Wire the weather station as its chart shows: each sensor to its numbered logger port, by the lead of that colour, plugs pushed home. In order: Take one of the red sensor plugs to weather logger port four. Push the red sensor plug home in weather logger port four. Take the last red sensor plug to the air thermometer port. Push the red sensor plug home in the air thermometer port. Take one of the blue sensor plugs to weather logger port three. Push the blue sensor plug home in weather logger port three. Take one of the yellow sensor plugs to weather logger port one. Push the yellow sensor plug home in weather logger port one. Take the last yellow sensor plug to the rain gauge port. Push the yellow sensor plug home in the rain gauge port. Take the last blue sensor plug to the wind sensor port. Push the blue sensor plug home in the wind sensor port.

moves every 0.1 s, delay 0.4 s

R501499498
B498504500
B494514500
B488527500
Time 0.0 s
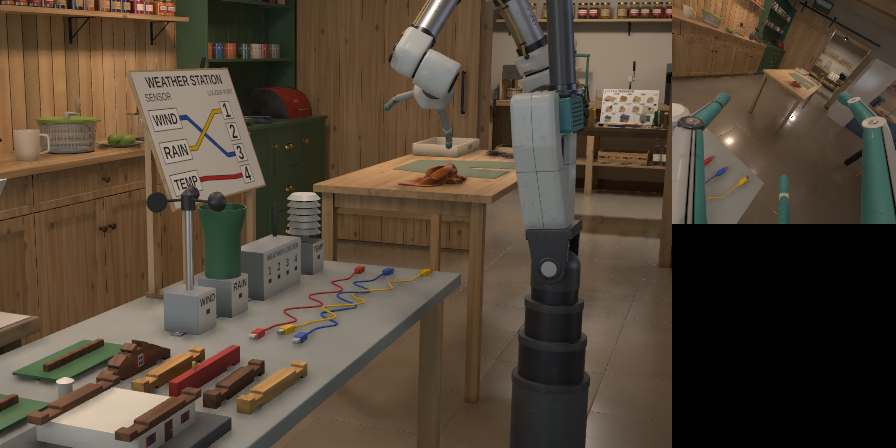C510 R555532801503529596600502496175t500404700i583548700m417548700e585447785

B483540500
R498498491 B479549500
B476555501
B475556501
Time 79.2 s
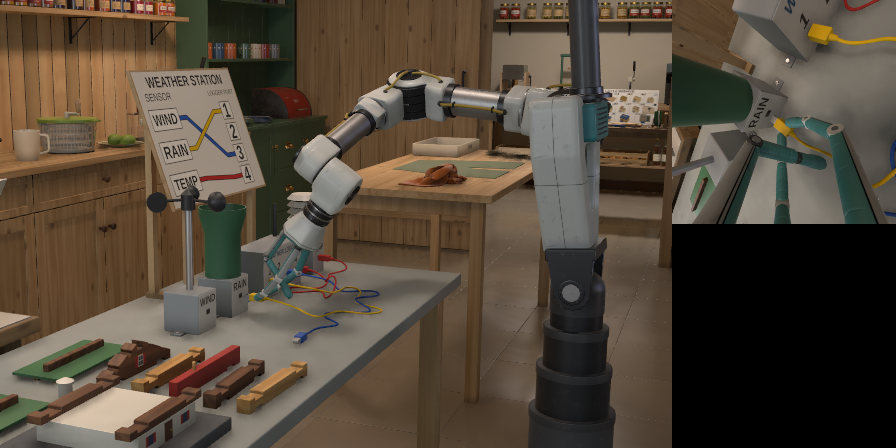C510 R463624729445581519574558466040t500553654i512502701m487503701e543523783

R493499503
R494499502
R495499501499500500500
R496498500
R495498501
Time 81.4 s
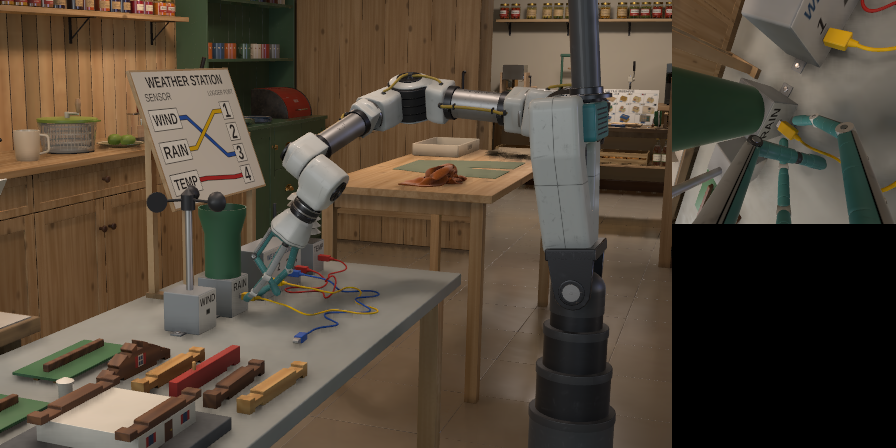C510 R457623732446582517575557465058t500553654i523512701m476513701e544525784

Rm501500499
hold
hold
R506501496504500504500
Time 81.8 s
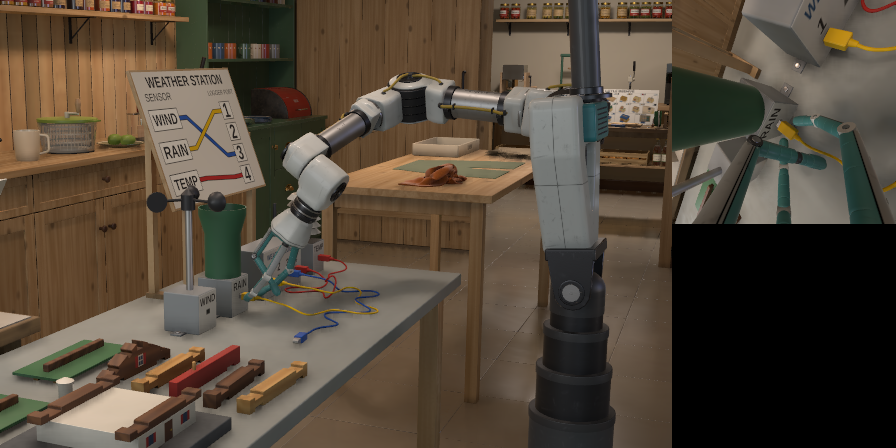C510 R457623732446582517575557465052t500553654i519511700m481511699e544525784

R510502494507500508500
R515504491509500512500
R516504491510500514500e491499484
R515504491510500514500
R513503492509500512500
R509501494507500509500
hold
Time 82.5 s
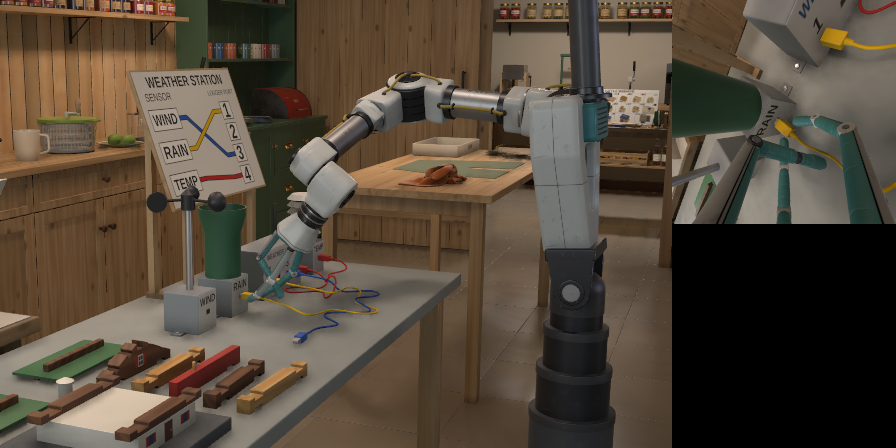C510 R459624731439576522569565469052t500553654i519511700m481511699e542524781

hold
hold
hold
hold
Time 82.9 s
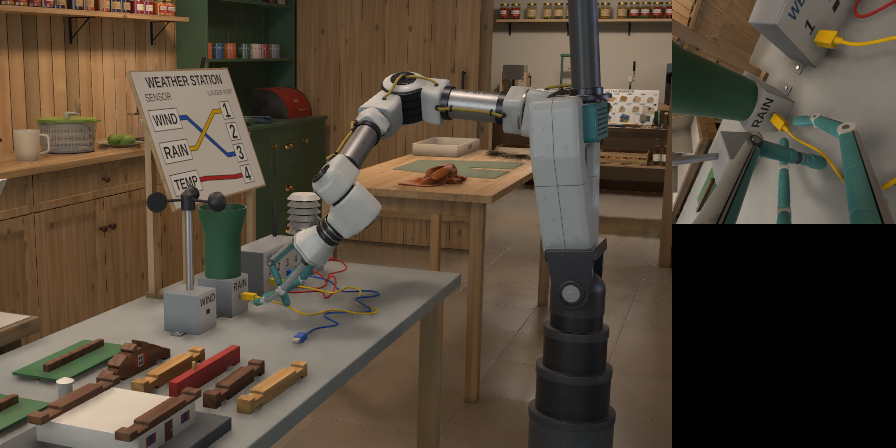C510 R463624729429565528560576476052t500553654i519511700m481511699e540525776

hold
Ri488493499m512493499
hold
Ri487493499m512493499
Ri493496499m507496499
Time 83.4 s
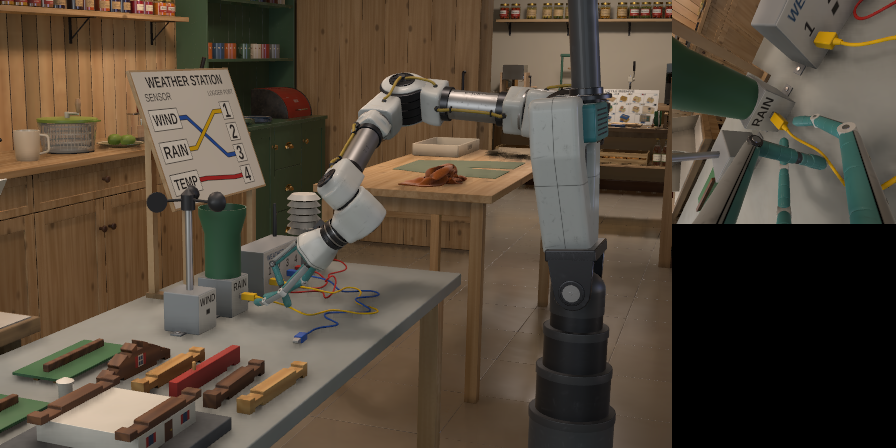C510 R463624729429564529560577476052t500553654i519511700m481511699e539525776

Ri492496498m507496499
Ri488495496m511494497
Ri484494494m515493495
Ri481493492m518493493
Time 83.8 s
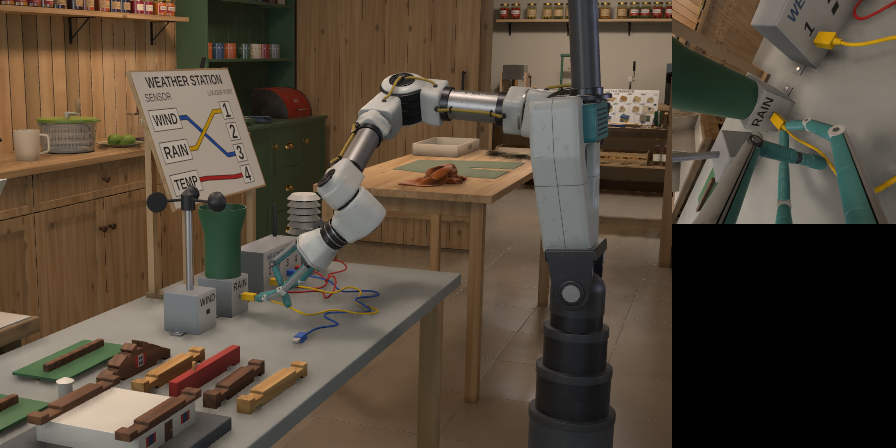C510 R463624729429564529560577476034t500553654i508503700m493504699e539525776

Ri480494492m520494492
R499499500i479496492m520496492
hold
hold
R497499501500501500500
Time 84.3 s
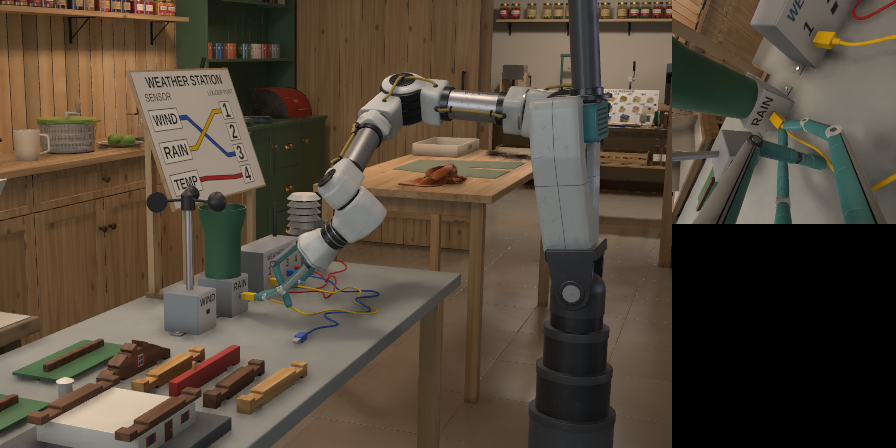C510 R463624729429564529560577476031t500553654i506501699m494501699e539525776

R495499502
R493499503
R491499504
R490498504i496499498m503499498
R489497505500500501500i494497497m506497497
R489498505i492494496m509493496
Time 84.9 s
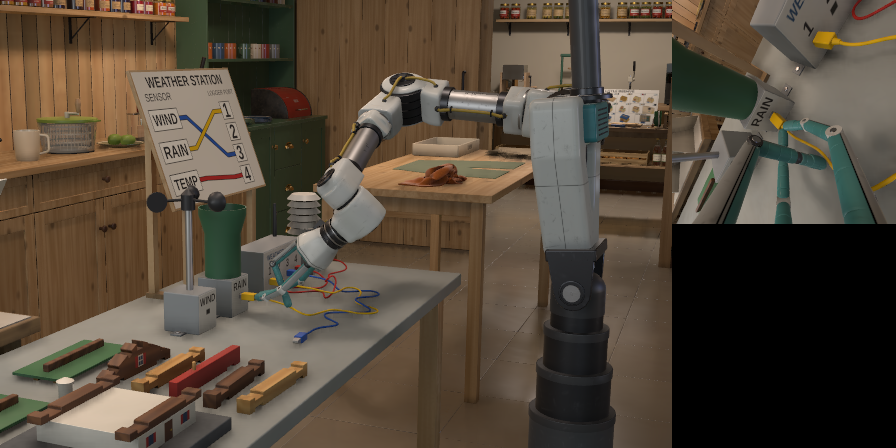C510 R463624729430565529560576476031t500553654i506503699m495503699e539525776

R489498505i490489495m512489495
R488498506i488485494m512485494
R487498506i489484495m511483495
hold
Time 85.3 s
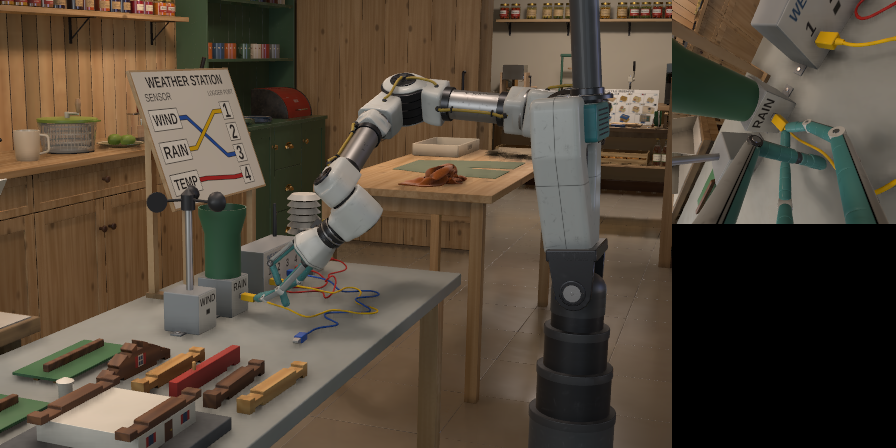C510 R462624729430565528561576475034t500553654i506506698m494507698e540525777

Ri495499500m504499500
Ri493500500m507499499
Ri490499499m509498498
Ri487494498m512493497
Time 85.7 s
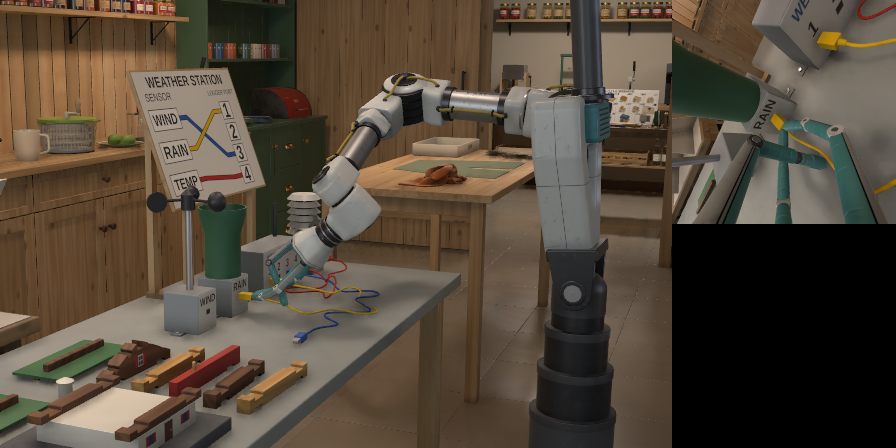C510 R461624730430566528561575475031t500553654i506501698m494502698e540526777

R491501505i487491496m514490495
R493501504i487488495m514487494
R496502501
R499502500
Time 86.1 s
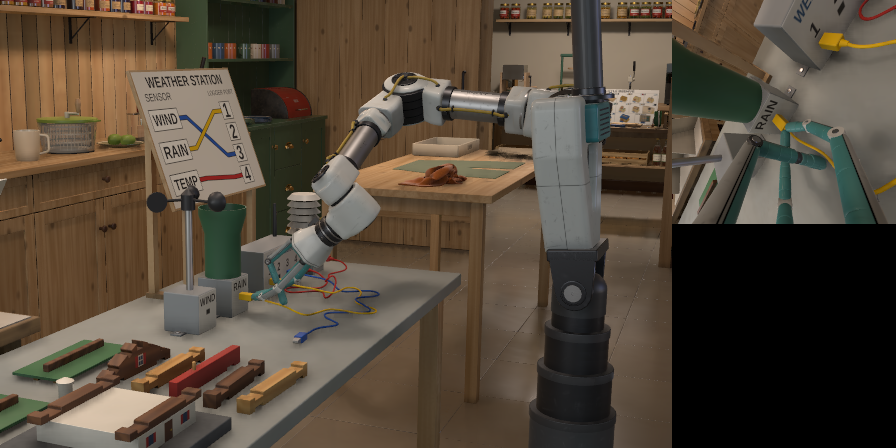C510 R461623730430565528561576475034t500553654i506506699m494506699e540525777

R501501499e499500498
R501500499
R501499499i497501498m505501498
R500499499i494504497m507504497
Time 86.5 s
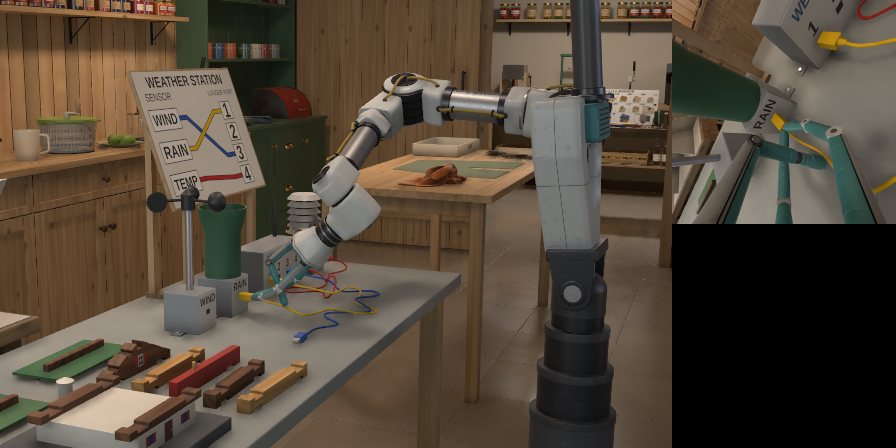C510 R461624729430565529560576475031t500553654i505501699m494501699e540526777

Ri492505496m510505496
Ri489505495m513504495
Ri486503495m516502495
Ri504508498m497508498
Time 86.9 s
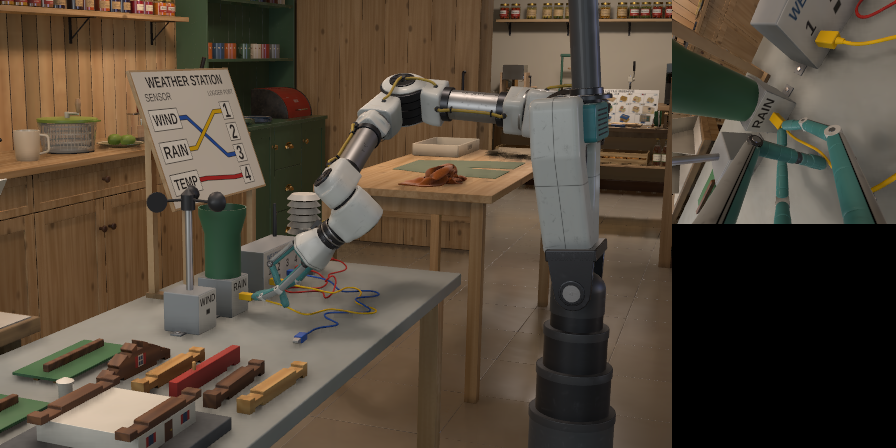C510 R461624729429564529560577476031t500553654i506502698m494502698e539525776

Ri506508498m495508498
Ri507506498m494507498
Ri514505501m488505500
Ri509501503m490502503
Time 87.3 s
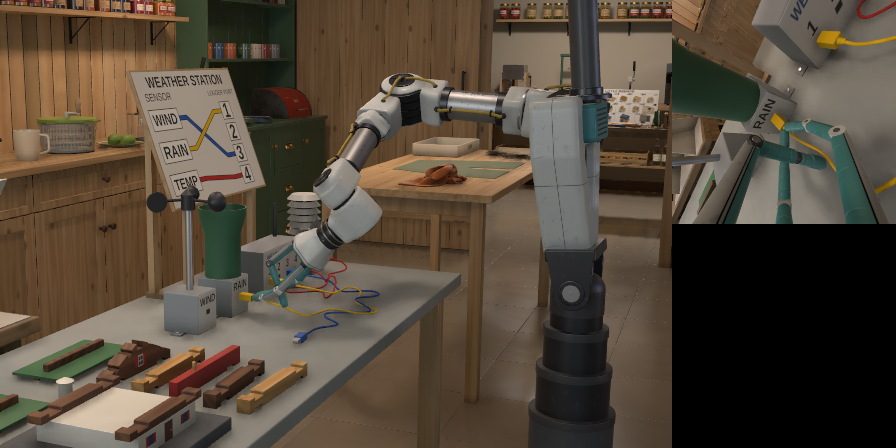C510 R461624730429564529559577476033t500553654i506505697m494505697e539525776

Ri505499504m494500504
Rm499499503
Ri499499501m501498501
hold
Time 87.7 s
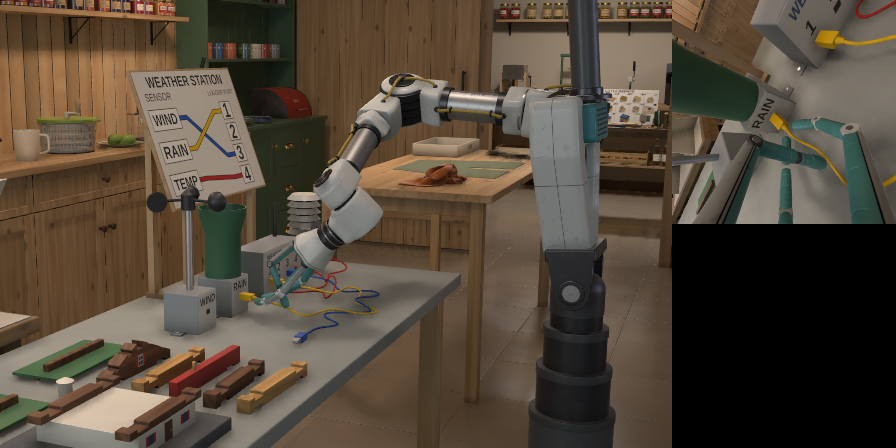C510 R461625729429564529560577476053t500553654i520513697m482513697e539526776

hold
R506486495
R512474492500498500500
R517468487501489498500
R520472484502479496500e516469521
R519479482502470495500e521467526
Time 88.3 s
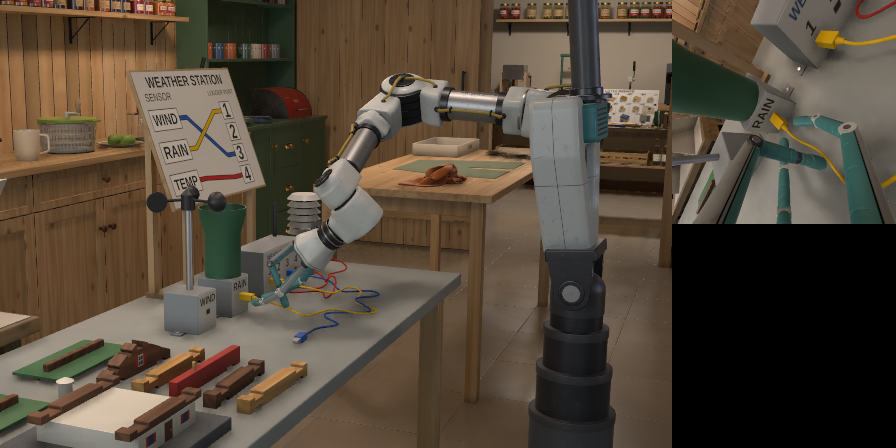C510 R462625729429564529560577476052t500553654i520511699m481511700e539525776

R519485480502466494500
R517490479502464494500
R516493478503463493500e522475522
R515496477503463493500
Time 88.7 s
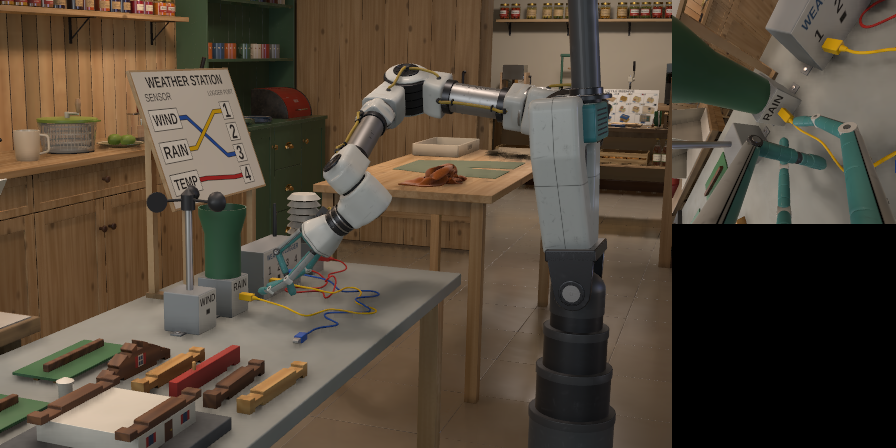C510 R467615724427566517565575488052t500553654i520511699m481511700e543516781

R514497476503463493500e514466502
R514498475502463493500e509461490
R513499475502463494500e503449470
R510499479501469495500
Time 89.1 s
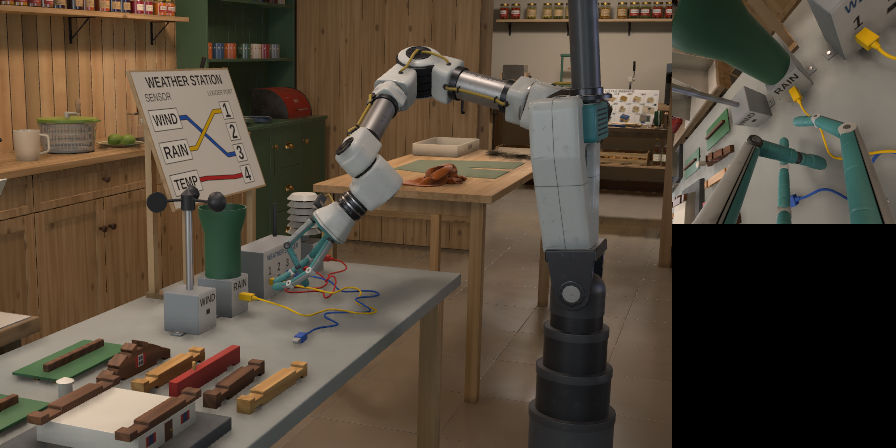C510 R472613717430571494570571514052t500553654i520511699m481511700e550508789

R507499483501475496500
R505499487501480497500
R504499488501481498500e493460428
R506502486501478497500e493475438
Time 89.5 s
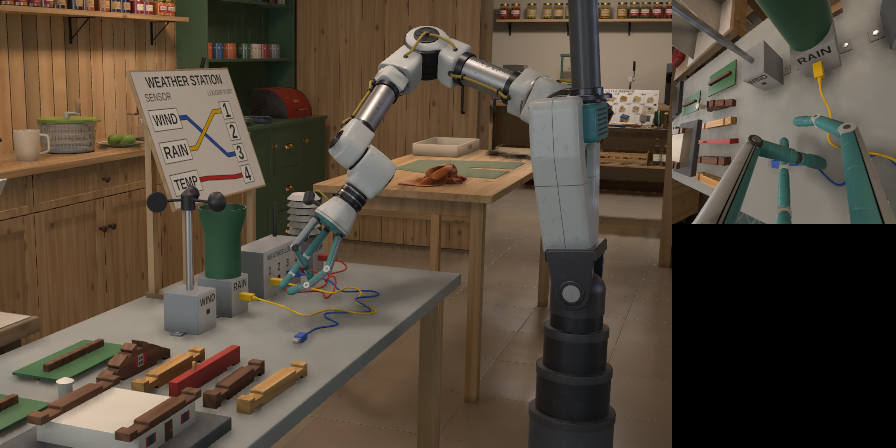C510 R477614708443576470563564543052t500553654i520511699m481511700e552494782

R509507482502472495500e491491453
R511513480503467493500e487505464
R512518478504466493500e484515473
R513522480503474495500
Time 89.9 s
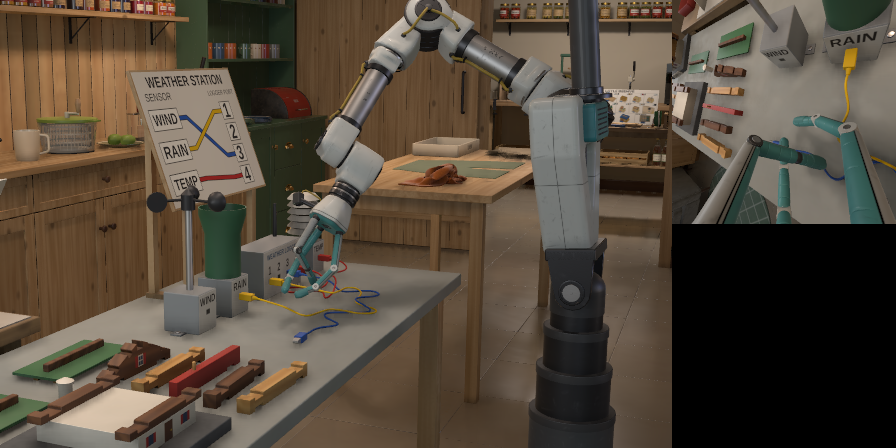C510 R479614703453578458552563558052t500553654i520511699m481511700e550481761

R512523482502484497500
R509518487
hold
hold
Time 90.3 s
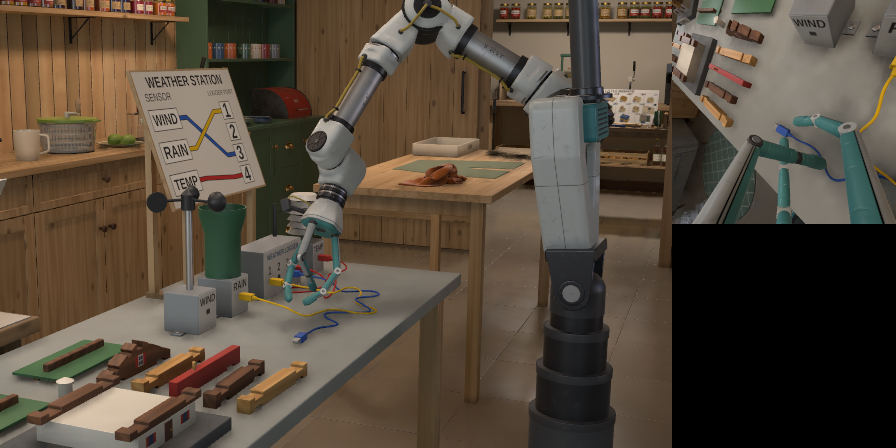C510 R484618696475581448533558574052t500553654i520511699m481511700e545483751

R501500498
hold
hold
hold
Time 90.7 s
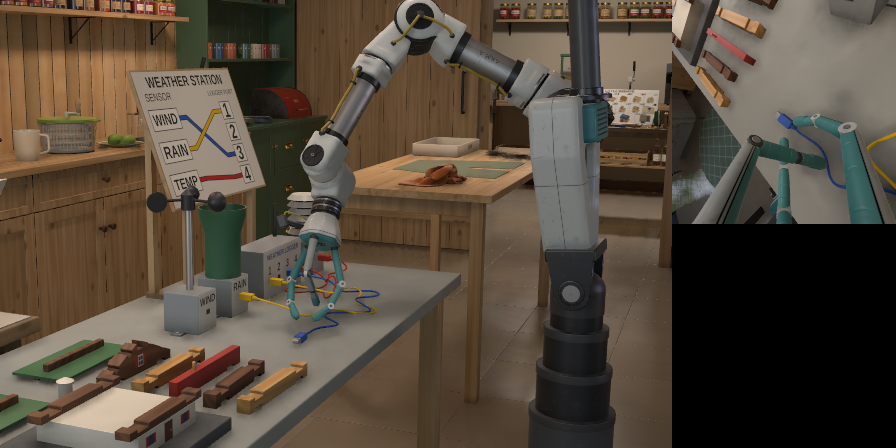C510 R487624692482582446527557578052t500553654i520511699m481511700e543487749

hold
hold
R500500499
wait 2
R498503493
R496508487
R495513484
R496517485
R497516490
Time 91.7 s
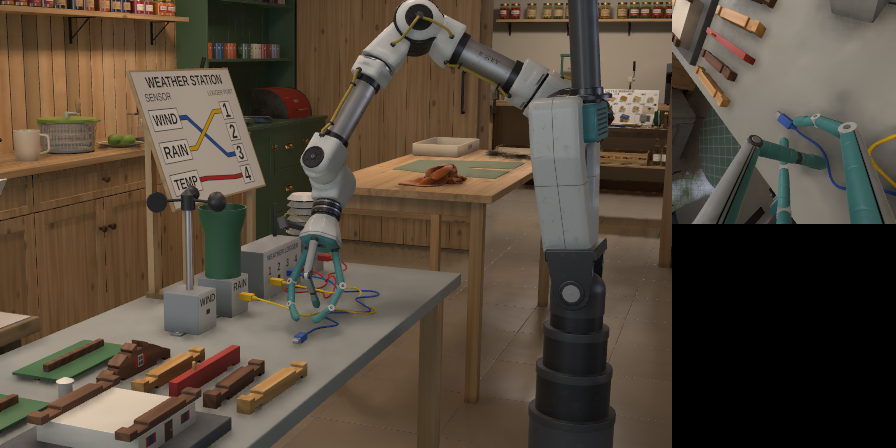C510 R487624692482582446527557578052t500553654i520511699m481511700e543487749

R499512495501500501500
R500508497
hold
hold
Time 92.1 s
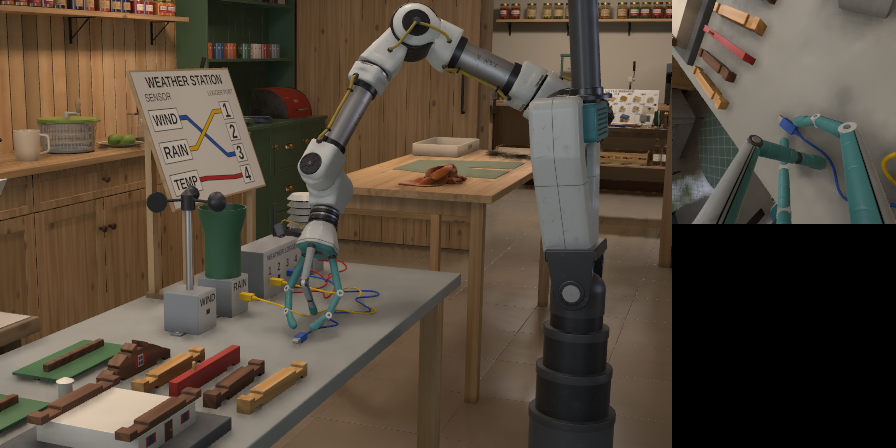C510 R485629687482582446527557578052t500553654i520511699m481511700e540492746

hold
hold
Ri489493500m512493499
hold
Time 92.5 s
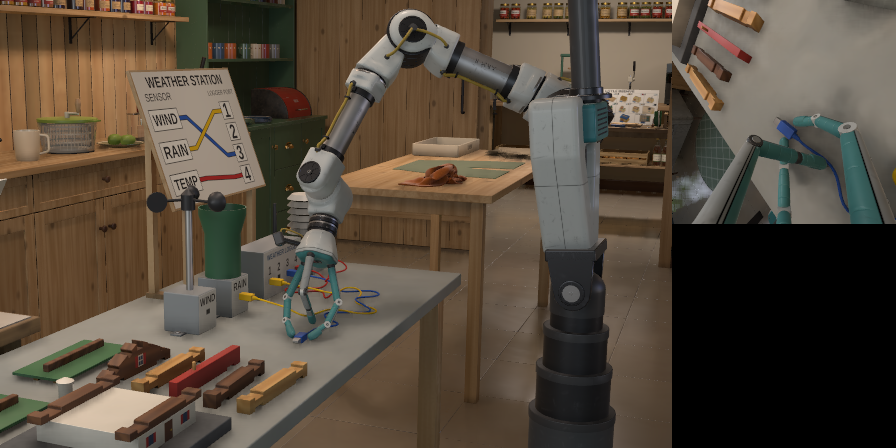C510 R485632687482583447527556578052t500553654i520511699m481511700e539493745

Ri488493499m512493499
Ri485493497m514494497
Ri484495496m515495496
Ri485497496m515497496
Rm515499496
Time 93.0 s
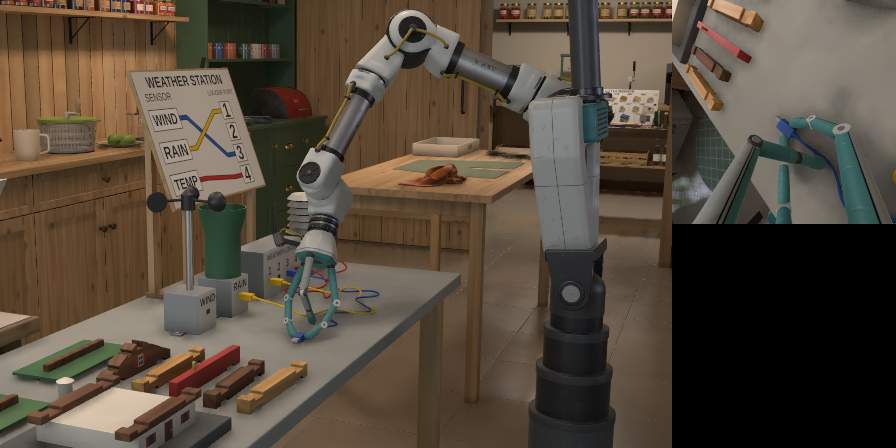C510 R485632687482583447526556578041t500553654i514506701m488505700e539493745

hold
hold
R501488499500503500500
R501477499500507500500
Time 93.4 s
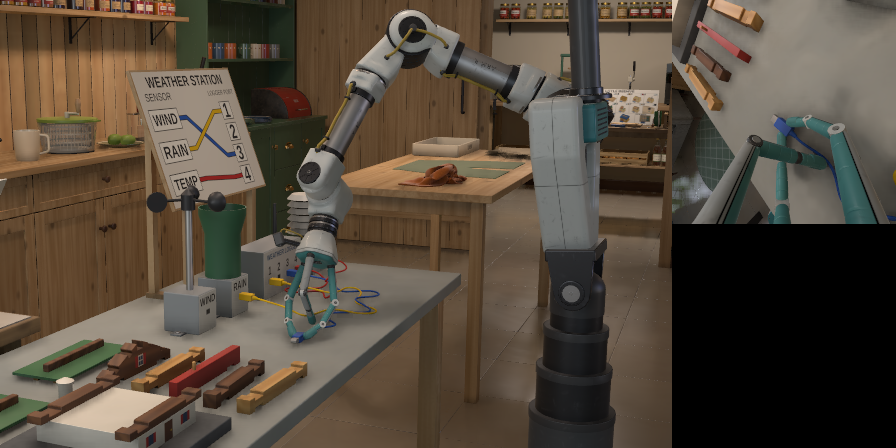C510 R485632687482583447526556578040t500553654i513503701m488503701e539493745

R500469499500516500500
R498468498500524500500
R494471499501530500500
R489474500501533500500
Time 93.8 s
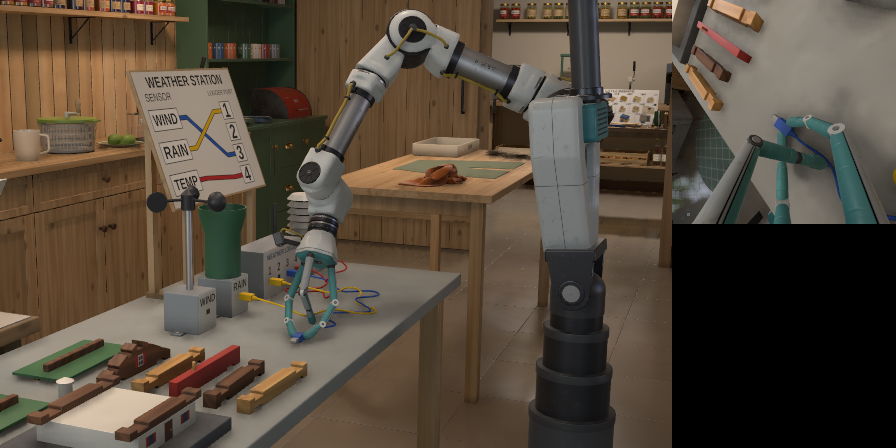C510 R485630687481583447528556578040t500553654i513503701m488503701e541491745

R484479501501534500500
R480484502501534501500
R479490502501531501500
R480494502501528501500
